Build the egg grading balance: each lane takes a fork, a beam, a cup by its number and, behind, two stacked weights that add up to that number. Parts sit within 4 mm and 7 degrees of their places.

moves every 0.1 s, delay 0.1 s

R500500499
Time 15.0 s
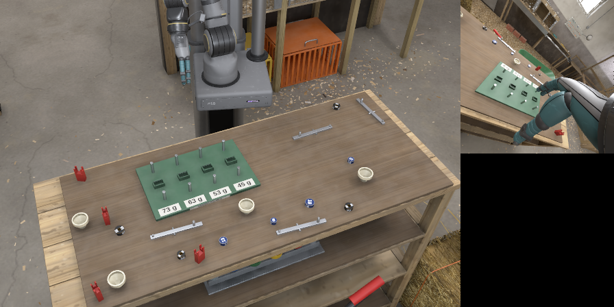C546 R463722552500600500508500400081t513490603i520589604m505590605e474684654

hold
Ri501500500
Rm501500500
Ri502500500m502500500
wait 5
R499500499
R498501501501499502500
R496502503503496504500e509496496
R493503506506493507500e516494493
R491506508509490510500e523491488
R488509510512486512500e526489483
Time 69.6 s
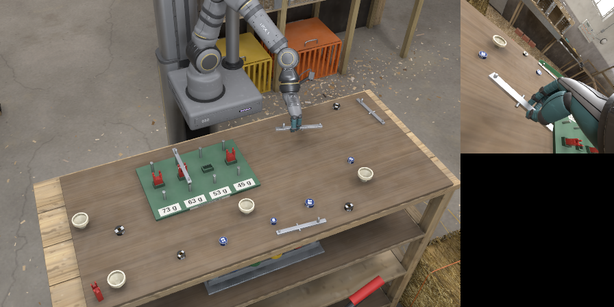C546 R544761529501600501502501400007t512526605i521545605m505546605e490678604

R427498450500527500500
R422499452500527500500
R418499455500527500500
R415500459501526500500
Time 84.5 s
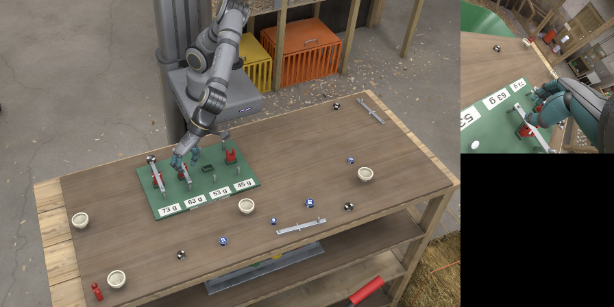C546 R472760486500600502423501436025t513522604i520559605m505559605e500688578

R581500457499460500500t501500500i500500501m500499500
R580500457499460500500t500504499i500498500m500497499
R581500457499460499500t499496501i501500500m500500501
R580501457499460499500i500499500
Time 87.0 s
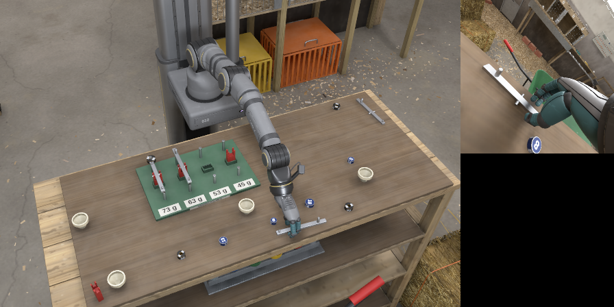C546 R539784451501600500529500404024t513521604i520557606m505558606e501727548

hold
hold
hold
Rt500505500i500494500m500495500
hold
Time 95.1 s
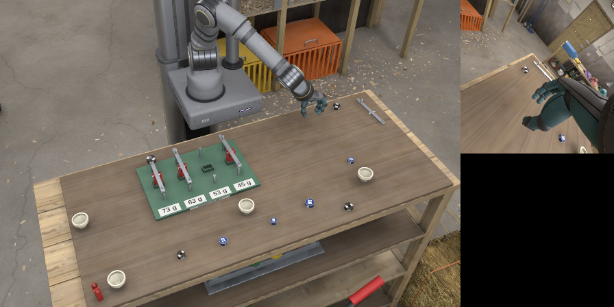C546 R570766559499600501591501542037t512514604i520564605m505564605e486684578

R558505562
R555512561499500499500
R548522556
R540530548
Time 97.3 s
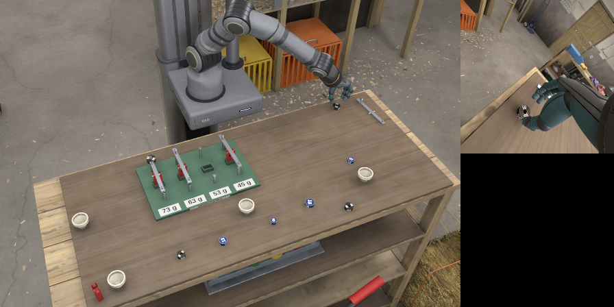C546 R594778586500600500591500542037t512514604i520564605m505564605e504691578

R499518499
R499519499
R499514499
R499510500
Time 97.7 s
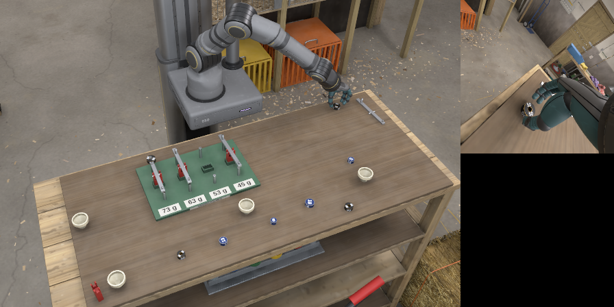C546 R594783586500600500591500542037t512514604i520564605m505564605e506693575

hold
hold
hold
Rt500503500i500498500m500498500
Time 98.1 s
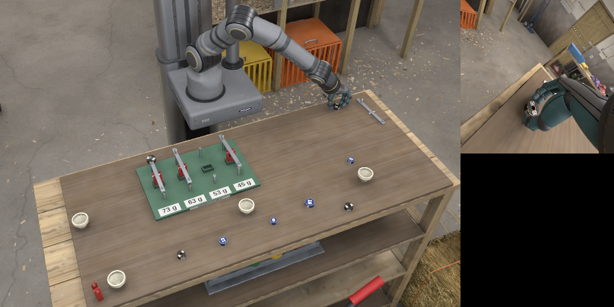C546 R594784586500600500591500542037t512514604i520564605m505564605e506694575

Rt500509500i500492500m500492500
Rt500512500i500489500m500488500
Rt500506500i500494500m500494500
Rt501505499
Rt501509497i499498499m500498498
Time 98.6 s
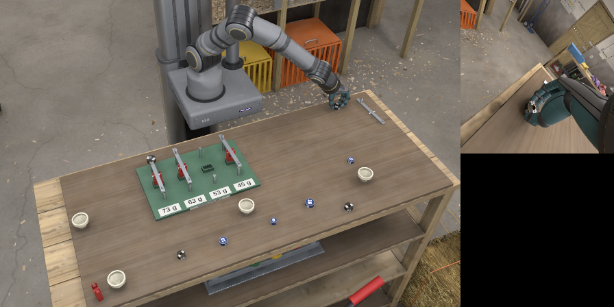C546 R594784586500600500591500542022t512522605i520556605m505556605e506694575

Rt501513496i499496498m500495497
Rt501511497i499495499
Rt501511497i499493498m500493498
hold
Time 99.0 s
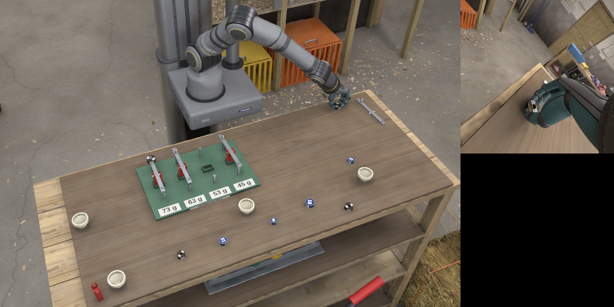C546 R594784586500600500591500542020t513524604i520557605m505556604e506694575

R499499499
Rm500494498
hold
R499498499
R498494497
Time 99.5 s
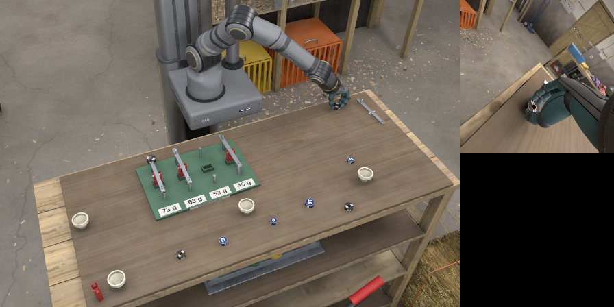C546 R594784586500600500591500542020t513524604i520556605m505556605e506694575

R497486493500501500500
R492474484500502500500
R486461474500504500500
R478452462500505500500
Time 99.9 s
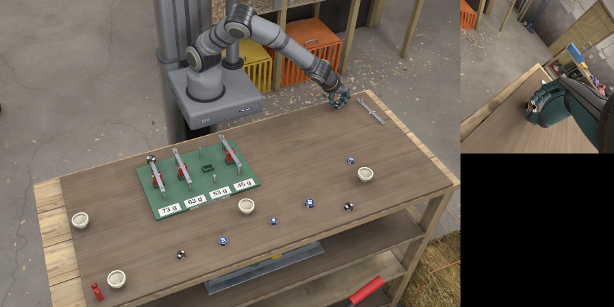C546 R593780584500600500591500541020t513524604i520556605m505556605e503691576

R472447454501506500500
R466448448501506500500
R461452445501507500500
R455464443501507500500
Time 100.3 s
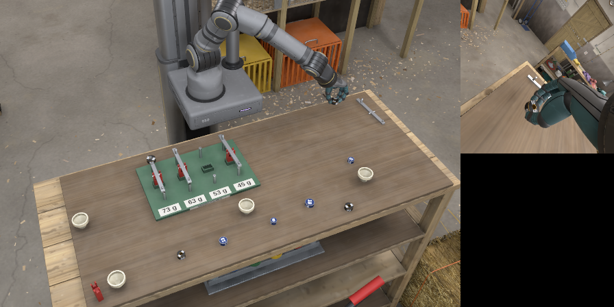C546 R584763568501600501594499535020t513524604i520556605m505556605e492685579

R449476442500507500500t500511497
R444488441500507500500
R439494441500507500500
R434498442501507500500
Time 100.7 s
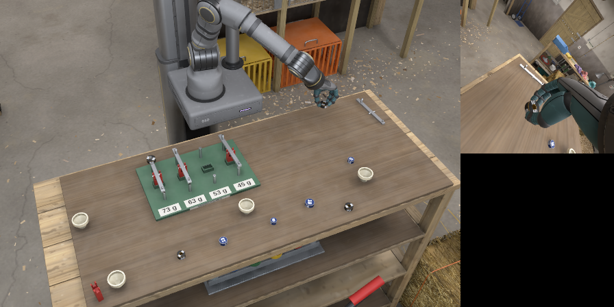C546 R570757553501600501596499529020t513524604i520556605m505556605e483682581

R429499443501507500500
R423500445501507500500
R419500448500507500500
R416499452500506500500
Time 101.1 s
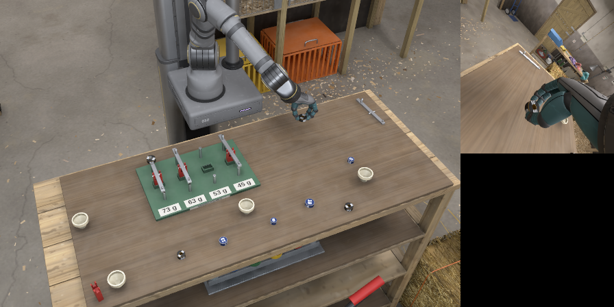C546 R549757536502600502598498522020t512524604i520556605m505556605e477681582

R414499456500506500500
R412499461500507501500
R411500466501507501500
R411500471501507501500
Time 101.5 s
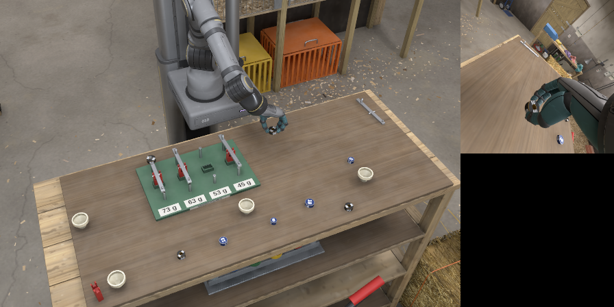C546 R523757522502600501599498515020t512524604i520556605m505556605e471681582

R413500476501507500500
R416500481500507500500
R419500485500507500500
R423500489500507500500
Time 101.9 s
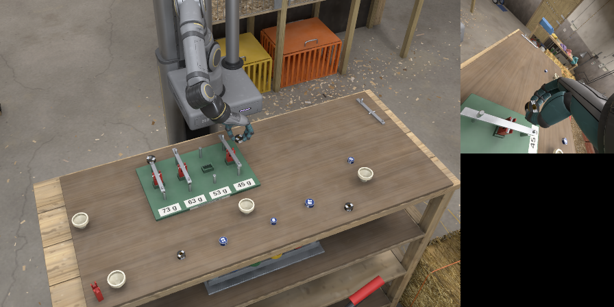C546 R497757515502600502600498507020t512524604i520556605m505556605e466682581

R426500492501507500500
R431500495501507500500
R435499498501506501500
R440500500501506501500
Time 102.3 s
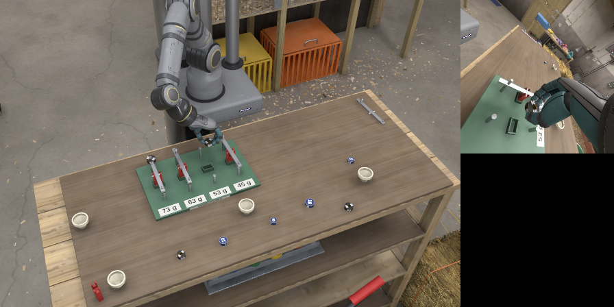C546 R475757512503600502600497500020t512524604i520556605m505556605e460683580

R445501502500507501500
R454506503500506500500
R463511503500505500500
R476514503
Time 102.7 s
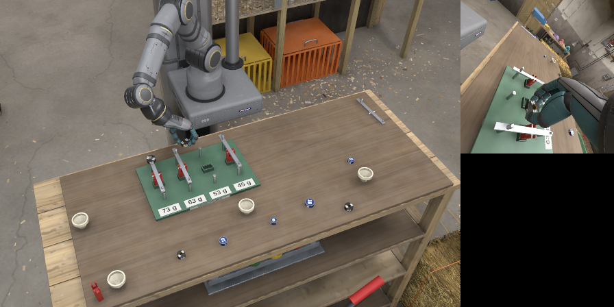C546 R459758513503600502600498494020t512524604i520556605m505556605e456685579

R486514501
hold
R498505500
hold
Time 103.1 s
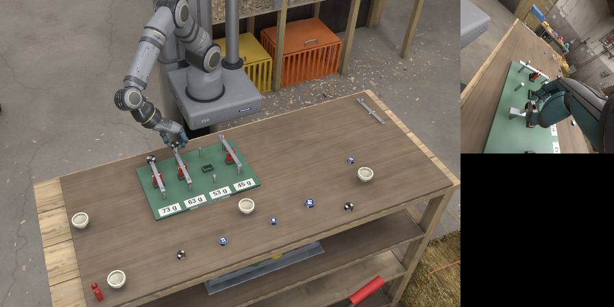C546 R454762513503600502600498492020t512524604i520556605m505556605e454686578

hold
hold
R500500500500501500500
hold
R501501500
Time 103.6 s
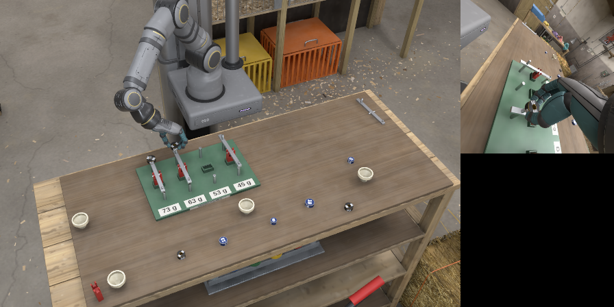C546 R454762513503600502600498491020t512524604i520556605m505556605e454686578

R501503501
R502505501
R501506501
R501507501
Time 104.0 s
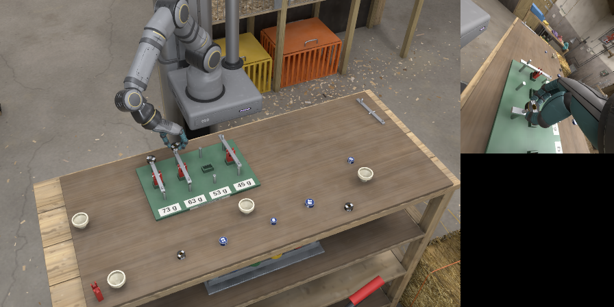C546 R454763514503600502600498491020t512524604i520556605m505556605e454686578

R500507500
R500508500
R500508500
R500508500
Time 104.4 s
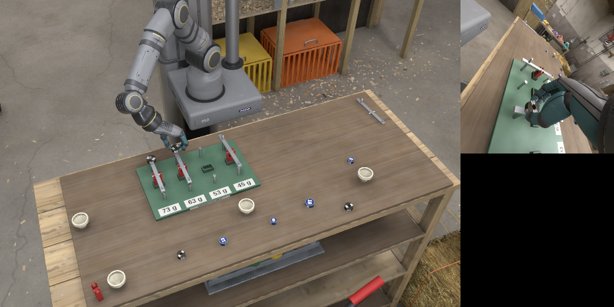C546 R454766514503600502600498491020t512524604i520556605m505556605e453686578

R500508500
R500508500
R501507500t499511497i500495499
R501505500
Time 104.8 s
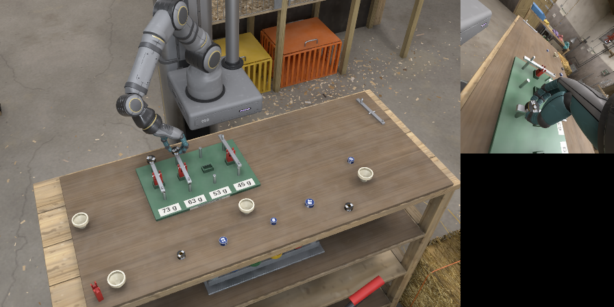C546 R454768514503600502600498491020t512524604i520556605m505556605e453687577

hold
R500501499
hold
hold
Rt502511497
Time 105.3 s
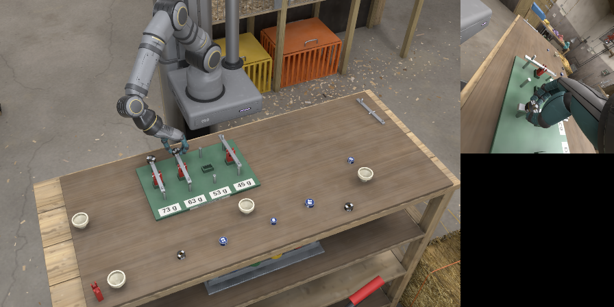C546 R454769514503600502600498491019t511524604i521556605m505556605e453687577

hold
R500501500
R501501500
hold
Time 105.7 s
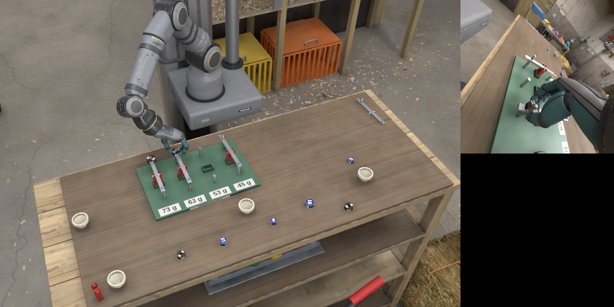C546 R454769514503600502600498491019t512524604i521556605m505556605e453687577

R501501500
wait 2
Rt501506499i499497500m500497499
R500500500t500501500i500499500m500499500
Rt500499500i500501500m500501500
Rt500499500i500502500m500502500
Rt500498500i500503500m500502500
R500499499t500498500i500503500m500503500
R501493499t501493500i500506500m500506500
R503485498
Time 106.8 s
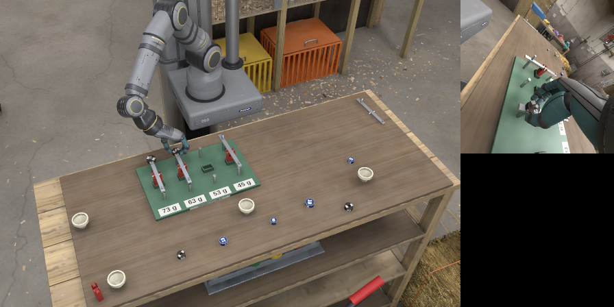C546 R454769514503600502600498491028t512520604i521560605m506560605e453687577

R514477495500503501500
R527474489500506501500
R547479482499511501500t500498500i499502500m500501500
R563487475499515500500
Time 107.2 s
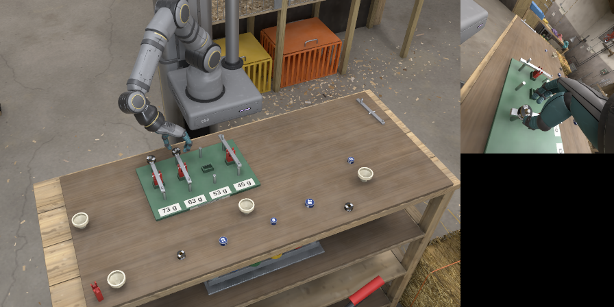C546 R459763512502600502599499488036t512515604i521564605m506564605e457685579

R574494471499518500500
R579497470500519500500
R581498469500520500500
R581499469499520500500
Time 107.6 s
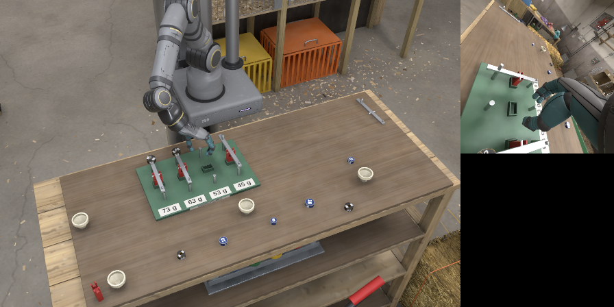C546 R480760504501600501595499470038t512514604i520565605m506565605e463683579

R582499468499520500500
R582499468499520500500
R582499468499520500500
R582500468499520500500
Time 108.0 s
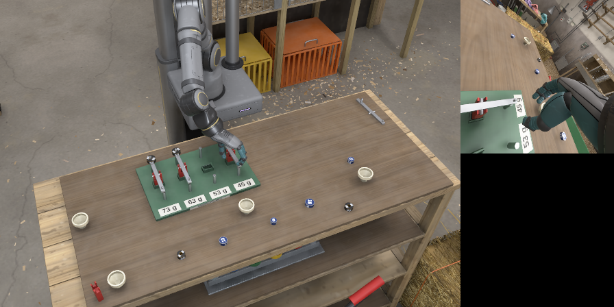C546 R507760493501600501586500449038t512514604i520565605m506565605e470684575

R582502468499521500500
R582505468499521500500
R582515468499521500500
R581526468499520501500
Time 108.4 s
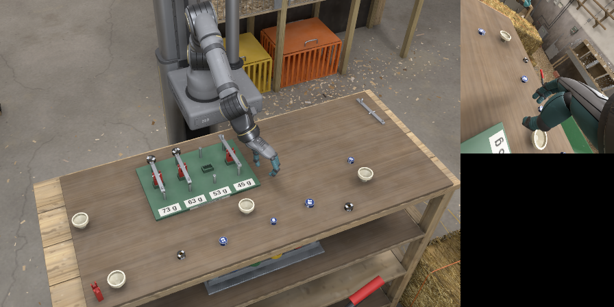C546 R529761485500600501575501434038t512514604i520565605m506565605e482689567

R575536471499518501500
R566542474498516501500
R548538482498511500500
R530530489498507500500
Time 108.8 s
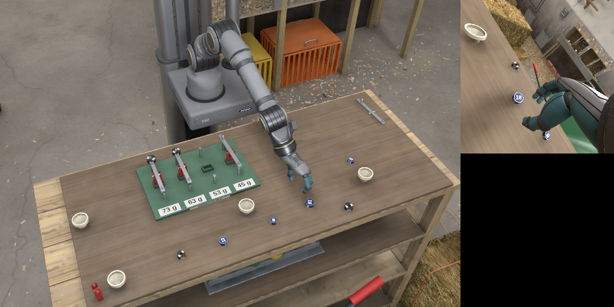C546 R551771476500600501561501421038t512514604i520565605m506565605e498702560

R514518494
hold
hold
hold
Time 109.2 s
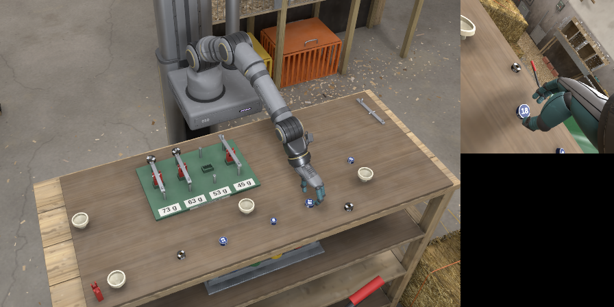C546 R556777474500600500558500418038t512514604i520565605m506565605e502705559

hold
R499500500
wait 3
R498499500
hold
hold
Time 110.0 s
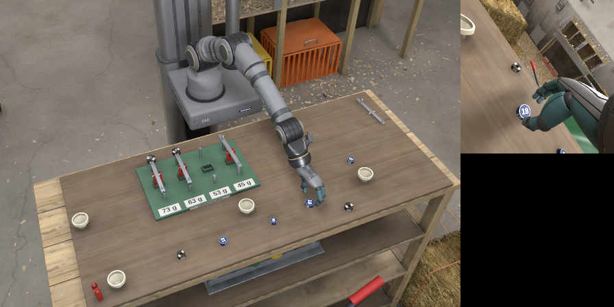C546 R556777474500600500558500418038t512514604i520565605m506565605e502705559

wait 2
R500506500
R501513500500501500500
R501518500
R500519500
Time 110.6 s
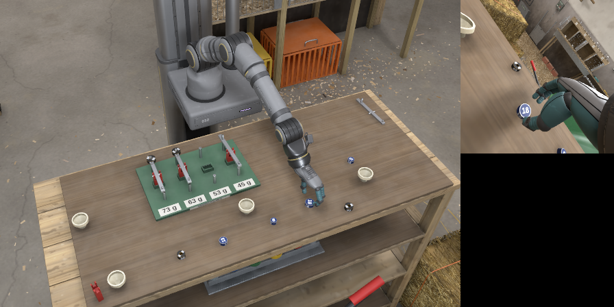C546 R556779474500600500558500418038t512514604i520565605m506565605e502706558

R499515500
R499510500
hold
hold
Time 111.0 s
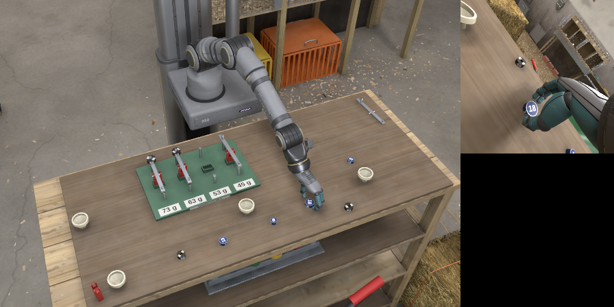C546 R556784474500600500557500418038t512514604i520565605m506565605e503708557

hold
Rt500503500i500497500m500498500
Rt500508500i500492500m500492500
Rt500512500i500488500m500488500
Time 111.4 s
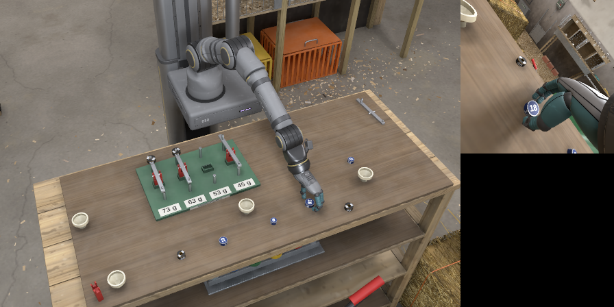C546 R557784474500600500557500418034t512516604i520562605m506562605e503708557

Rt500501500i500498500m500499500
Rt501505499i500498499m500498499
Rt501509498i500498499m500498499
Rt501513497i500494499m500494498
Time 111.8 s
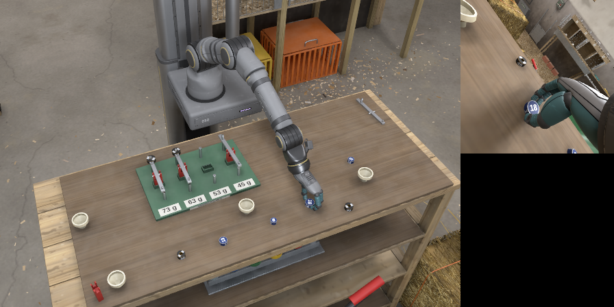C546 R557784474500600500557500418023t513522604i520558605m506558605e503708557

hold
Ri499494499
Rm499494498
hold
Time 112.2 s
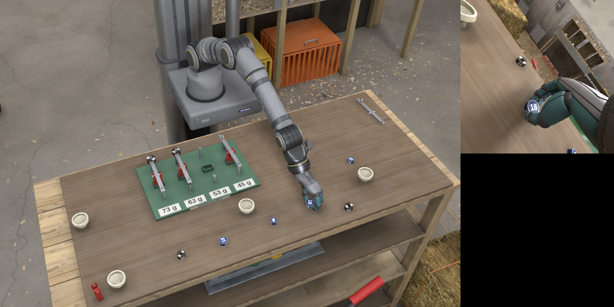C546 R557784474500600500557500418022t513523604i520557605m506557605e503708557

hold
R498494500
R495486501t501509498m500496499
R484472502t501507499i500496499
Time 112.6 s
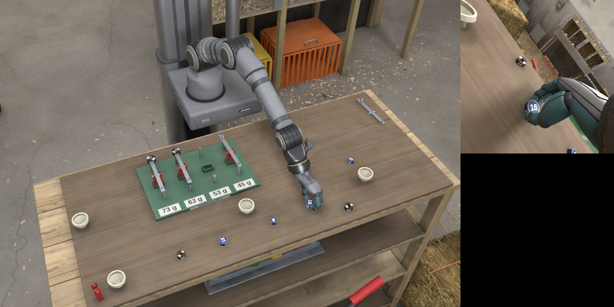C546 R556783475500600500557500418022t513523604i520557605m505557605e503707558

R470459504500500499500
R453448506
R439444508i499496499m500497499
R430446511
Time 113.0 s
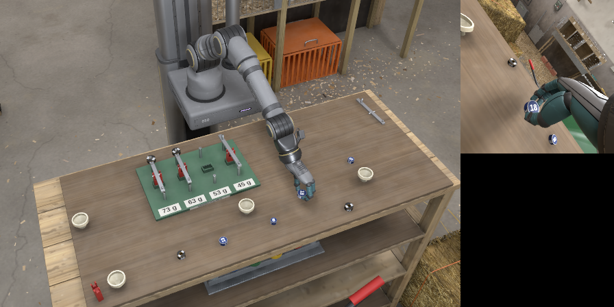C546 R545770476501600500557499418022t513522604i520557605m505557605e494697562

R425453512t500510498i499495499m500496499
R423466514501500500500t500511497m500495499
R422479514
R421490516t501512496i499493498m500493498
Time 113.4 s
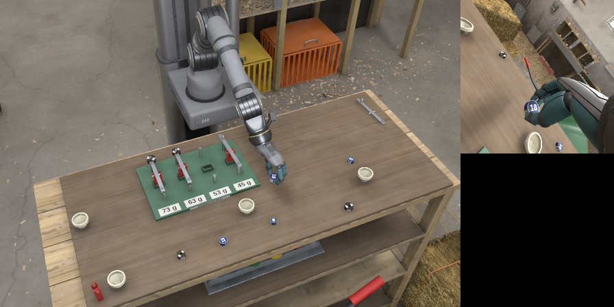C546 R523758480501600500557499418021t512523604i520557605m505557605e481687570

R420496516t501512497
R419499518t501510497m500494498
R419500519t501509498i499495499
R419500521t501508498m500496498
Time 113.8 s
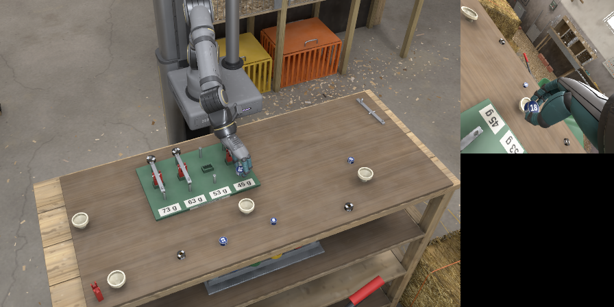C546 R498757485501600500557499418021t512523604i520556605m505557605e473683577

R419500522
R419500523m500496499
R420499524
R421499526
